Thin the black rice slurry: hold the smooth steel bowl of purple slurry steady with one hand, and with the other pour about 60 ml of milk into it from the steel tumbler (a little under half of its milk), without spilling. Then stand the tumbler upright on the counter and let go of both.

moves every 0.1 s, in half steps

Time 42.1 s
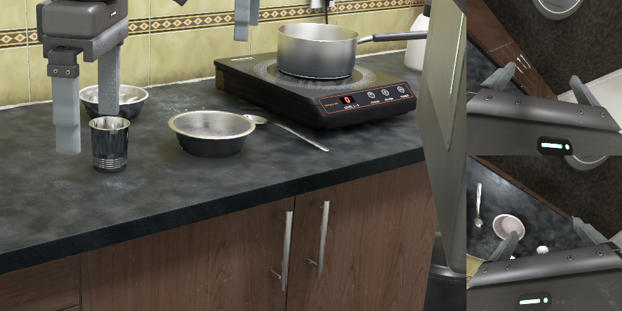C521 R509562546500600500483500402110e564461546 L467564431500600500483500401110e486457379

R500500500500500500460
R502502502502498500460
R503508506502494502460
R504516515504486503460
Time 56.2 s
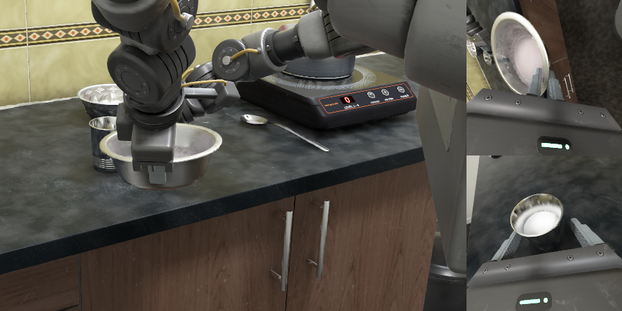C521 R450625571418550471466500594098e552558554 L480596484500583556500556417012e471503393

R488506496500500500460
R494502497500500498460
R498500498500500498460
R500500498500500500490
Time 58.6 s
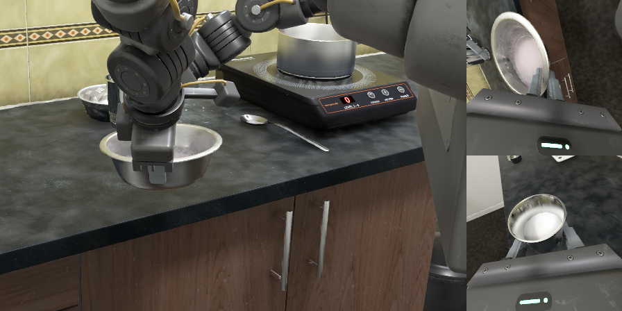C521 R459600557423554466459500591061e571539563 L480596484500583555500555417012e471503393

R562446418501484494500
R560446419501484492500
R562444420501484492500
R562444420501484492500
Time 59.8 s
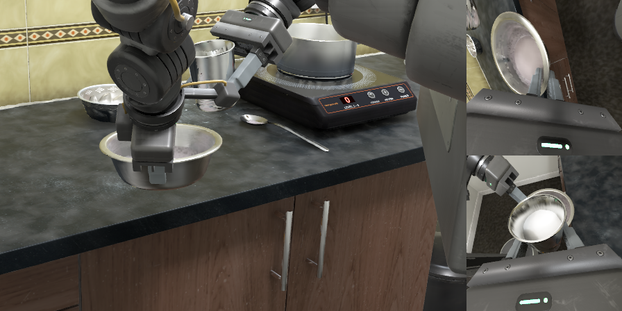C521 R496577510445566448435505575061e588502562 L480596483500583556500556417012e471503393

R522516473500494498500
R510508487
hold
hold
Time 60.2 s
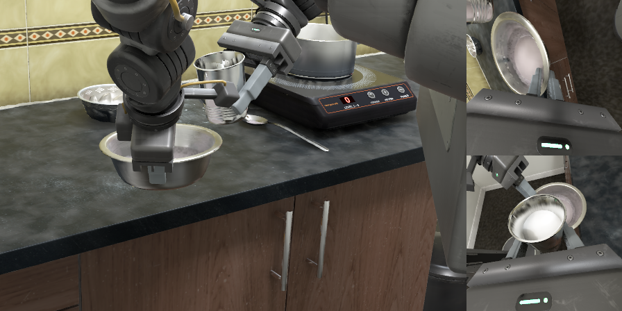C521 R498580507447566447433505574061e587503563 L480596484500583556500556417012e471503393

R502498498503500496500
R502500500505500491500
R504500501508500483500
R504500501511500477500
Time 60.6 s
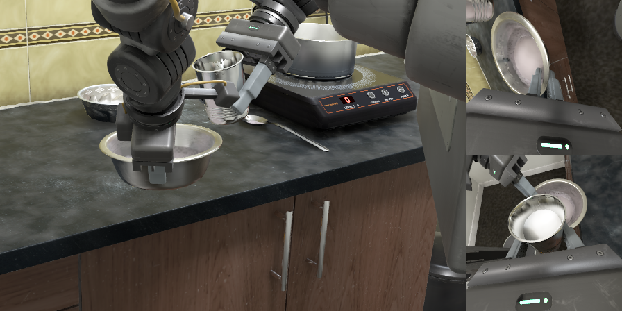C521 R499580507452571449433507574061e586504563 L480596484500583556500556417012e471503393

R506504501514500474500
R506506503516500470500
R506508503517500466500e423642505
R505508505519502466500e396628496
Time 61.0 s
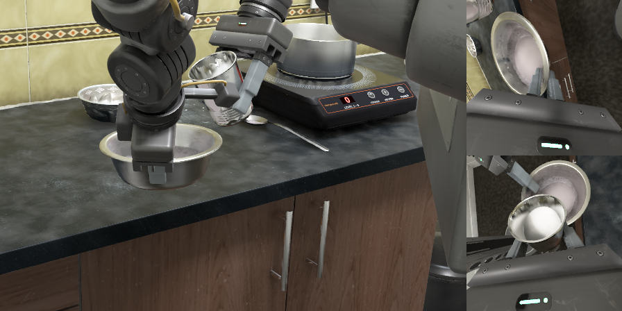C521 R500581507468584457435513575061e577523565 L480596483500583556500556417012e471503393

R502506502518500470500e396568492
R500504498515498476500e418506495
R502502498511498479500e439464500
R504502499511500481500e456454500
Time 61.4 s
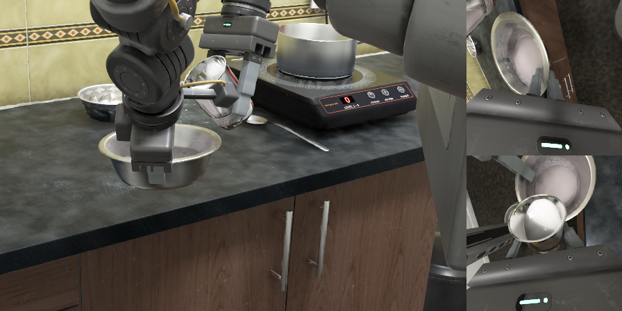C521 R500583507484593466437517576061e560528564 L480596483500583556500556417012e471503393

R506502503508500483500e462456499
R504502503508500485500e464458497
R504502503508500487500e468464498
R504500501508500487500e469470494
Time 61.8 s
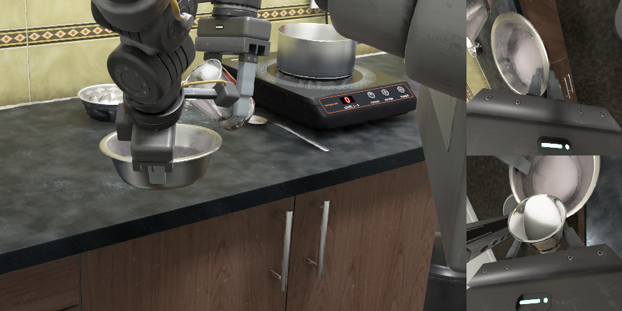C521 R501583508494596472440519577061e553520563 L480596484500583555500555417012e471503393

R504498499506500487500e468476496
R504498499506500489500e469474492
R504500501508500489500
R502500500508500487500
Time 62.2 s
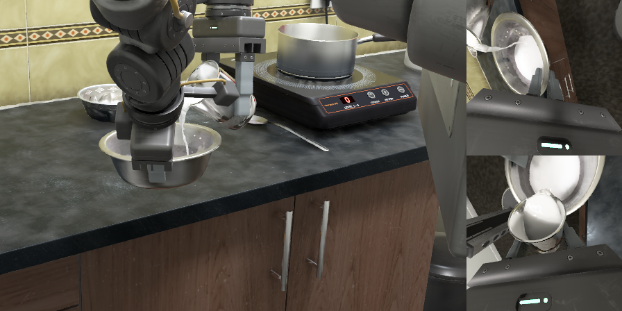C521 R502583508503597476441521578061e547515562 L480596484500583556500556417012e471502394

R502500500508500487500
R500496500508500487500
R502496500506500487500
R502496498506500489500
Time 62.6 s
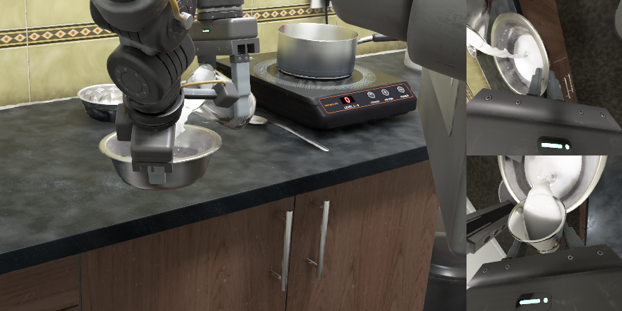C521 R502584509513597481444523579061e539510559 L480596483500583556500556417012e471503394

R502498500506500489500
R502498500505500491500e478478487
R500498500505500495500
R500496498503500496500e493484493
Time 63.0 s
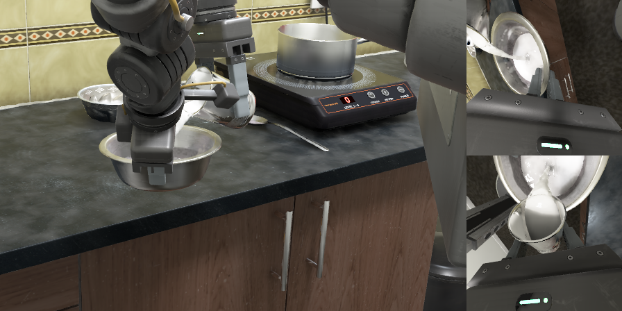C521 R502584509519597485445523580061e535506557 L480597483500583555500555417012e471503394

Re497480495
R502498498
hold
hold
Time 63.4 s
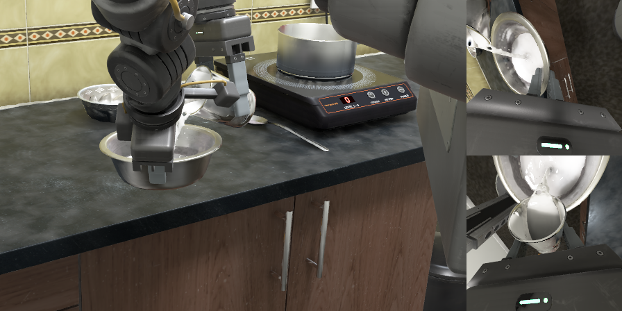C521 R502583509520597485445524580061e534504556 L480596483500583555500555417012e471503393

R500500500497500504500
R500498498495500509500
R500498498492500517500
R498498498488500525500
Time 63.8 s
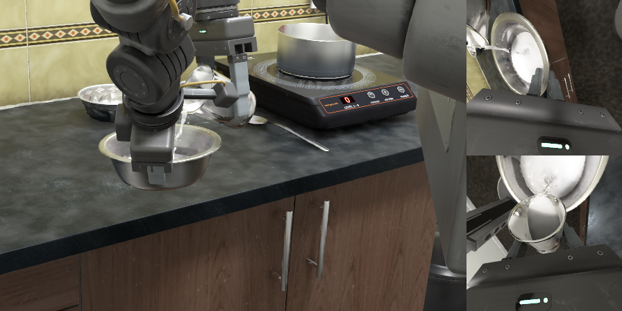C521 R502583508514597482444523580061e539505558 L480596483500583555500555417012e471503393

R496498497486500530500
R494494497481500534500
R495492495481500534500
R495492495481500534500
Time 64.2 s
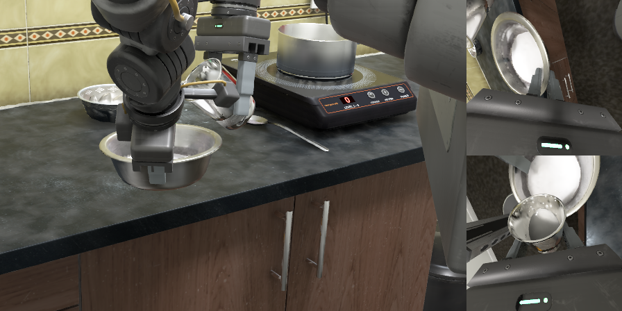C521 R501583508492595470439519577061e556510564 L480596484500583555500555417012e471503393

R495490495481500536500
R494488497481502536500
R498488498481500536500
R497488495481500536500
